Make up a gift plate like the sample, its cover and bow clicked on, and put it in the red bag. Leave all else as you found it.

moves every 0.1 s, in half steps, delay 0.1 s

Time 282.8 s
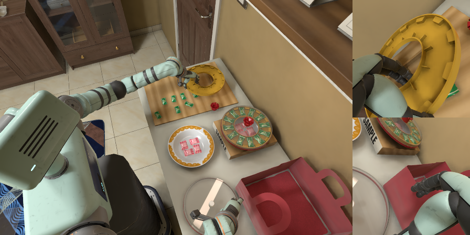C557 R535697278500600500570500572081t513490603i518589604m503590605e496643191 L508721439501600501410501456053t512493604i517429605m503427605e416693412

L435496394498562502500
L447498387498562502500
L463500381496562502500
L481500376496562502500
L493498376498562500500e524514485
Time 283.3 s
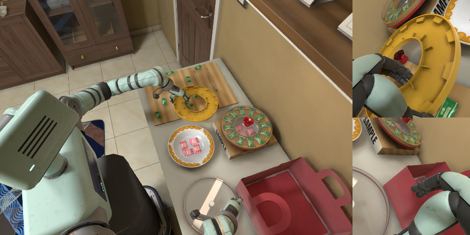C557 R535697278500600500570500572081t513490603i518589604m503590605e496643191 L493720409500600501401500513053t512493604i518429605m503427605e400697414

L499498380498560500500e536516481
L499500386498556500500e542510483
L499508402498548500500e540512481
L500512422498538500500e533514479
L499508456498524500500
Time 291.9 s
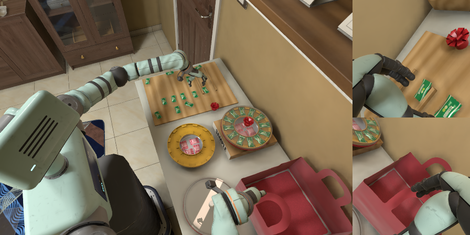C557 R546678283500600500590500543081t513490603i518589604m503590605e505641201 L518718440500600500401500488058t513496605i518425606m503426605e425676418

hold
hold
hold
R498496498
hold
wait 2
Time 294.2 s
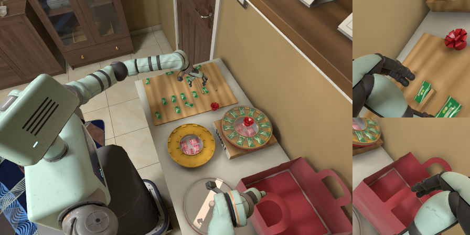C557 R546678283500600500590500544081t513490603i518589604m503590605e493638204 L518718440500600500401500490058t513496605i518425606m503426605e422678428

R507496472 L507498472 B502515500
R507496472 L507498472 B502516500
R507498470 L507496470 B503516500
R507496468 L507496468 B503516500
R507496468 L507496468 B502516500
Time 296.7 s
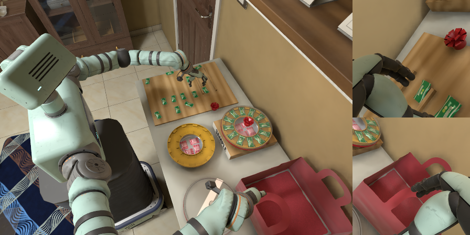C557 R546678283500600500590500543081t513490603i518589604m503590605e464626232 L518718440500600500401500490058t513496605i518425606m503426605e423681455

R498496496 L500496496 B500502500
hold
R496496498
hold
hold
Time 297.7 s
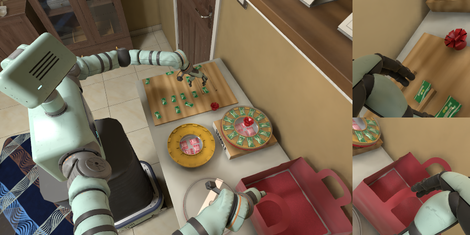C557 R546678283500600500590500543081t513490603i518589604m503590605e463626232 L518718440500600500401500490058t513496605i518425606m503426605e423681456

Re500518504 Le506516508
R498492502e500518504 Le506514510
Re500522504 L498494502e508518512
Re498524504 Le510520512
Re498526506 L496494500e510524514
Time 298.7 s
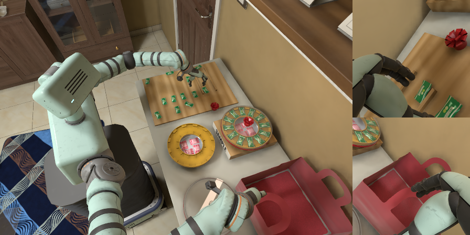C557 R546678283500600500590500543081t513490603i518589604m503590605e461637235 L518718440500600500401500490058t513496605i518425606m503426605e427692463

Re504534510 Le516524514
Re504536510 Le516524514
Re506538510 Le516524514
R496496500e506536512 L498496500e518522514
Re508534510 Le516520512
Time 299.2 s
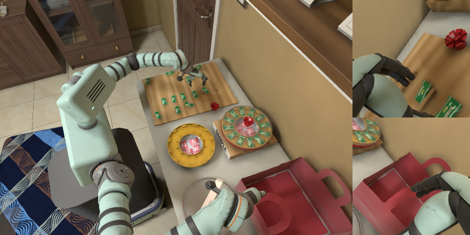C557 R546678283500600500590500543081t513490603i518589604m503590605e461647238 L518718440500600500401500490058t513496605i518425606m503426605e431699467

Re510530508 L496498500e514518508
R496498500e508522508 Le512514506
Re510518508 Le510512504
L498500500
R498500502e510510504 Le506508500
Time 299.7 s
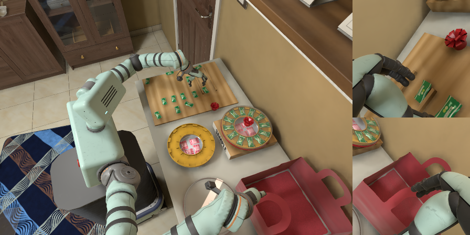C557 R546678283500600500590500543081t513490603i518589604m503590605e461653240 L518718440500600500401500490058t513496605i518425606m503426605e434703470

Re510510504
hold
R498496500
hold
hold
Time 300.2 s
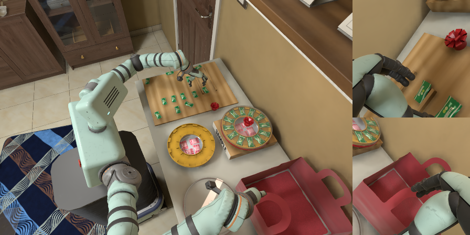C557 R546678283500600500590500543081t513490603i518589604m503590605e462655241 L518718440500600500401500490058t513496605i518425606m503426605e434704470

L508506508500526500500
L520516513500554500500
L524520515500562500500
L524518517500562500500
L522518515500562500500
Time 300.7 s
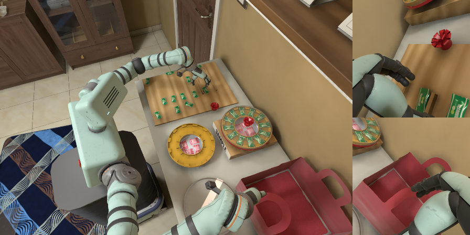C557 R546678283500600500590500543081t513490603i518589604m503590605e462655240 L523722443499600500404499528058t513496605i518425606m503426605e436708469

L520518513500562498500
L520518513500562498500
L520520513500562500500
L518526514502560500500
L514526512502552498500
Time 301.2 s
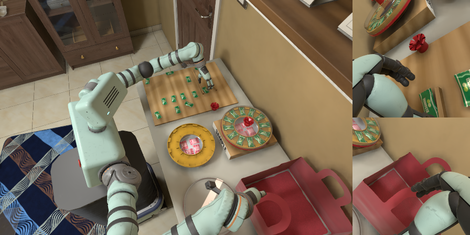C557 R546678283500600500590500543081t513490603i518589604m503590605e462655241 L529728447499600499437500577058t513496605i518425606m503426605e447707460

L506516506502532498500
L498504500502510500500
hold
hold
hold
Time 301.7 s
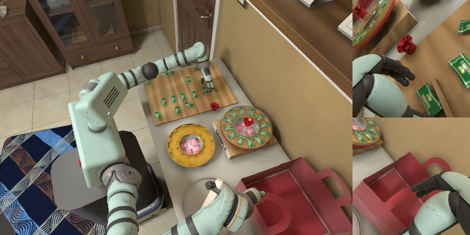C557 R546678283500600500590500543081t513490603i518589604m503590605e462655241 L531731448500600500453500588058t513496605i518425606m503426605e454702452

hold
hold
L494496502
hold
L494498500
hold
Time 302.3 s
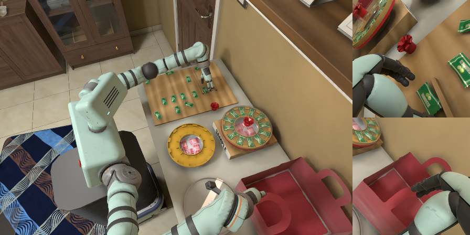C557 R546678283500600500590500543081t513490603i518589604m503590605e462655240 L531731448500600500453500588058t513496605i518425606m503426605e454702452

hold
L496512496
L496524494
L496526496
L496522498
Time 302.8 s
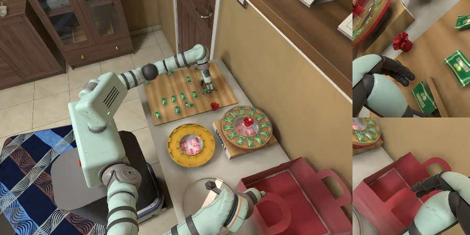C557 R546678283500600500590500543081t513490603i518589604m503590605e462655241 L531735447500600500453499588058t513496605i518425606m503426605e453704452

L496512500
hold
hold
Lt500498500i500502500m500503500
Lt500496500i500504500m500505500
L494500500500500500500
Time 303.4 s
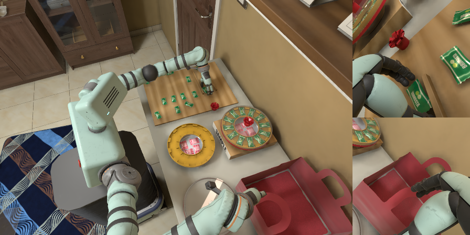C557 R546678283500600500590500543081t513490603i518589604m503590605e462655241 L531737447500600500453500588057t513495605i518425606m503426605e453706452

Lt500496500i500504500m500505501
Lt500496500i500504500m500504500
Li500504500
L496500502t500501500i500501500m500501500
Lt500496500i500503500m500502500
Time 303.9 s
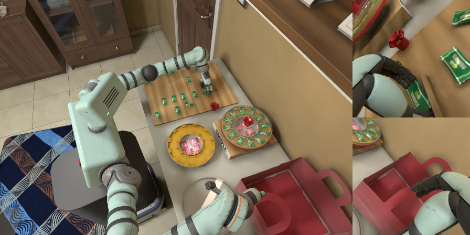C557 R546678283500600500590500543081t513490603i518589604m503590605e462655241 L531737447500600500453500588048t513491605i518430605m503431605e453706452

Lt500494500i500504500
Li500505500m500503500
Lt500494500
Lt500494499
L498500498t500493499i500505499m500504499
L502500482
L507500466
L509498458
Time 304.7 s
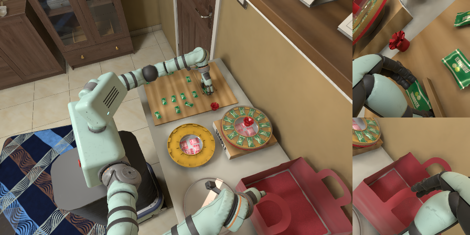C557 R546678283500600500590500543081t513490603i518589604m503590605e462655241 L532737444500600500453500588045t512491604i518433605m503433605e453706452

L509498458t501494500i500501500m500501500
L503498474t500498500i500501500
Lt500501500i500499500m500499500
Lt500502500i500499500m500499500
Lt500502500i500498500m500497500
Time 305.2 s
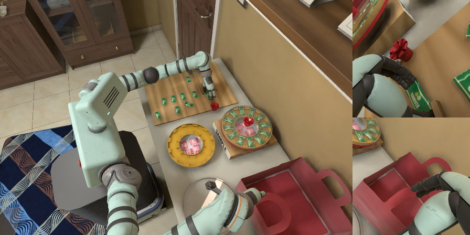C557 R546678283500600500590500543081t513490603i518589604m503590605e462655241 L534737438500600500453500588047t512492604i518433605m503432605e455708449

Lt500502500i500497500m500497500
Lt500502500m500497500
Lt500502500i500497500
L498492500m500498500
L498460500i500498500
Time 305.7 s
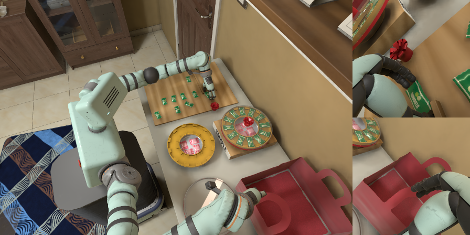C557 R546678283500600500590500543081t513490603i518589604m503590605e462655241 L534737438500600500453500588052t512495604i518430605m503429605e455708449

L496426500t500499500
L494412498
L494418500m500500501
L496450500
L496482500
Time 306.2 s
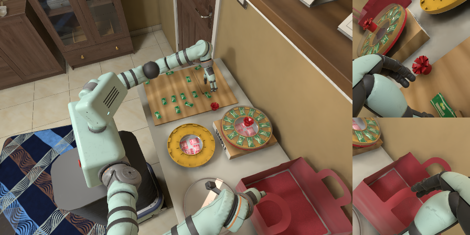C557 R546678283500600500590500543081t513490603i518589604m503590605e462655240 L534719437500600500453500588053t512494604i518428605m503428605e457697449

hold
L496498502
Li500499501
Lt500501500i499497501m500504499
Lt500506501i498492501m501516491
Lt500512500i496487500m501532474
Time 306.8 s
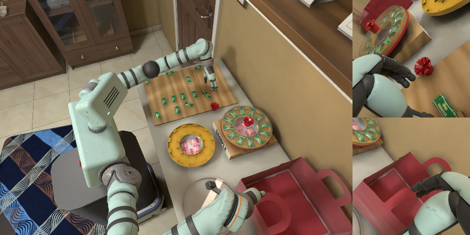C557 R546678283500600500590500543081t513490603i518589604m503590605e462655241 L534718437500600500453500588053t512494604i518427605m503429605e457696448

Lt501515499i496486498m502530466
Lm501519467
hold
Lt500502499m500501491
Lm500500496
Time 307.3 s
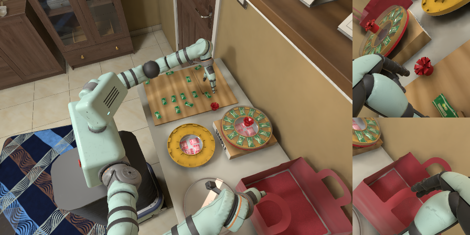C557 R546678283500600500590500543081t513490603i518589604m503590605e462655241 L534718437500600500453500588060t513509604i513411604m505463566e457696448

L496498500500496500500t500494501i500502501
L496506500500474498500t500491499i500508501
L496512500498452498500t500487494i500511497
L494514502498444498500t499486488i499512493
L496516502498442498500t500489488i500512487
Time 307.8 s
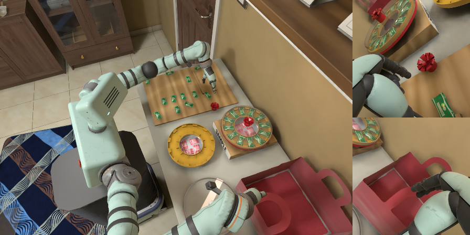C557 R546678283500600500590500543081t513490603i518589604m503590605e462655241 L534720437500600500437500577047t513501603i513419605m505463562e453701453

L498516500498440498500t500489491i500510489
L498516498500442500500t500496496i501509493
L496514500500442500500t500497498i500503497
L496514502498442498500t500497499i500503499
L496514500498442498500
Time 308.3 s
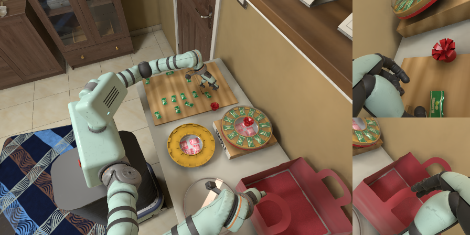C557 R546678283500600500590500543081t513490603i518589604m503590605e462655240 L534725438501600500405501531026t513488591i513434591m505463562e445708461

L496516500500440500500t500499500i500502500
L498516500500440500500
L498516500500442498500t500498500i500504500m500500498
L498516500500446498500t500501500i500501500m501500500
L498516500500450498500t500498500i500503500m500500499
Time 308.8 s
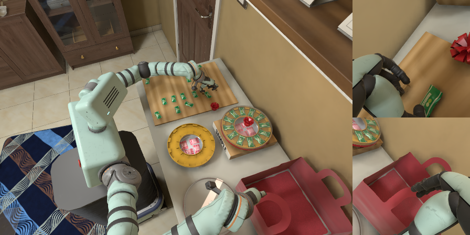C557 R546678283500600500590500543081t513490603i518589604m503590605e462655241 L534730437502600501403502475023t513485590i514437591m505463562e445709461

L496510500500470500500t501500500i500498500m500500501
L496502500500490500500
hold
hold
L498516502
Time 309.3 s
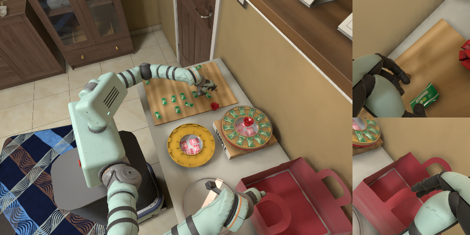C557 R546678283500600500590500543081t513490603i518589604m503590605e462655241 L534733437502600501412503452022t514485590i514437591m505463562e447709459

L500532504
L498532504
L496524502t500498500i500502500
L496512500t500496500i500505500
hold
